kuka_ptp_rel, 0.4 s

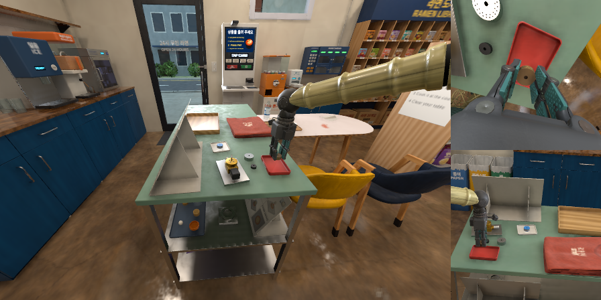R joints 148 36 32 106 -49 -68 31, 705 -247 80, 0 0 -100, 13 -99 0, 30. Torso joints 429. Camera 141 -2 441, 86 -1 -51, -2 -100 0

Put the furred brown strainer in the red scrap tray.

PTP_REL {A1 -0.24, A2 -0.05, A3 -0.33, A4 0.44, A5 -0.26, A6 0.74, A7 0.21}
GRIP(20.5)
